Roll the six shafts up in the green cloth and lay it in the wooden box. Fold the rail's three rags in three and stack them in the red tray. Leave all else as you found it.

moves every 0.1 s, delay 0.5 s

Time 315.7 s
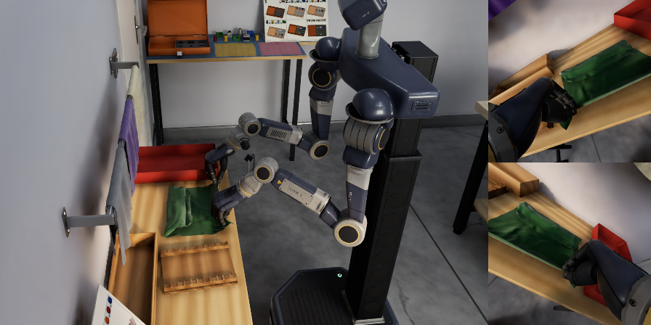C533 R473748613496599484401494487000t514538625i522550626m504549626r487547621l472549610e564734653 L480748562490598514598507519000t515460625i522448626m504450625r488453622l472451609e575733527

hold
hold
R499497501 L498497499
R496493500 L495493499
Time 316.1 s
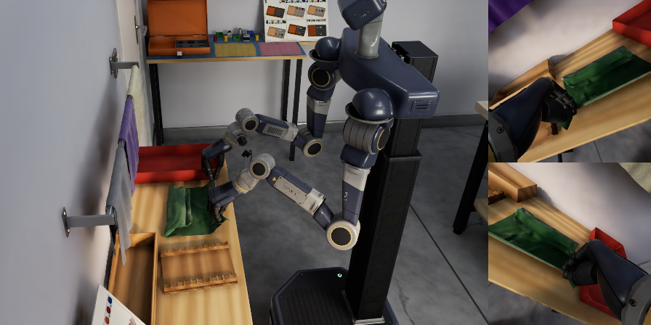C533 R471746612495599484401493487000t514538625i522550626m504549626r487547621l472549610e562734654 L479745562491598515598507516000t515460625i522448626m504450625r488453622l472451609e571731524

R491488500 L490489499500502501500
R487485500500500501500t501513496i499493497 L485485499
R485483500499501501500 L481482499500502501500t501489496i499509497
R484482500t501514496i499492497 L479482499500503501500t501488496i498510497m500502499
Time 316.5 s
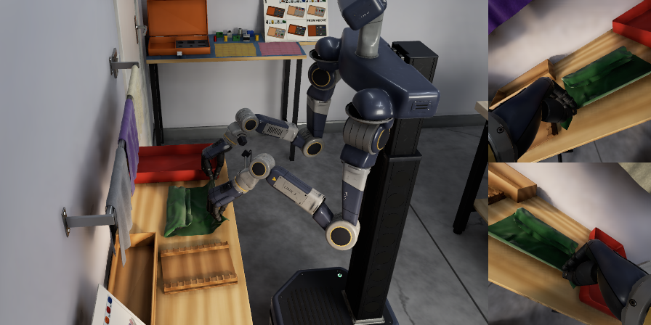C533 R471746612495599484401493487000t514538625i522550626m504549626r487547621l472549610e561734654 L479745562491598515598507516000t515460625i522448626m504450625r488453622l472451609e570731523

R483483500500501501500t501512496i499492497 L479484499t501486495i498510496
R482486499 L480486499500501501500t501484494i498511496m500503498
R482490498500500501500i498492497 L480489498t502482493
R481492498 L480491498500500501500t502480492i499512495m500503498
